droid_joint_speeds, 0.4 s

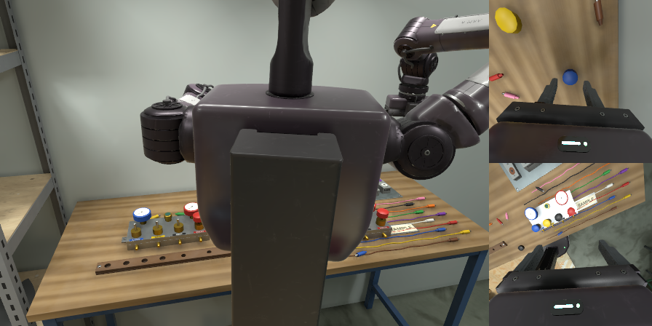R joints -12 133 25 117 -75 40 137, 405 -315 343, 0 0 -100, 0 -100 0, 110. L joints 87 8 -114 50 -69 14 45, 605 103 53, 0 0 -100, 100 0 0, 50. Torso joints 773. Base. Camera -507 -3 673, 90 12 -42, 14 -99 1

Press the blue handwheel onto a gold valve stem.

[0.00, 0.00, 0.00, 0.00, 0.00, 0.00, 0.00, 0.00, -0.11, -0.02, 0.02, -0.09, 0.06, -0.07, 0.13, 0.54, 0.000, 0.000, 0.000, 0.000]
